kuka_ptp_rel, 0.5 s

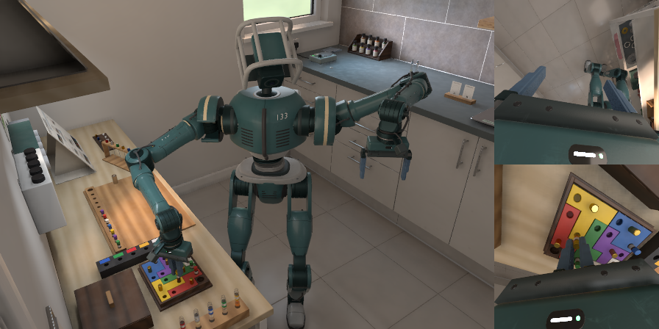R joints 76 42 -88 80 -100 81 49, 529 -251 76, 0 0 -100, -18 -98 0, 11. L joints -1 116 17 113 120 -93 28, 345 380 355, 0 0 -100, 0 -100 0, 110. Torso joints 381. Base. Camera 1408 141 1013, -85 -14 -51, -14 99 -4

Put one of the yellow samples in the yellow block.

R: PTP_REL {A1 -0.48, A2 -0.08, A3 -0.13, A4 -0.20, A5 -0.27, A6 -0.52, A7 -0.04}
R: GRIP(7.9)
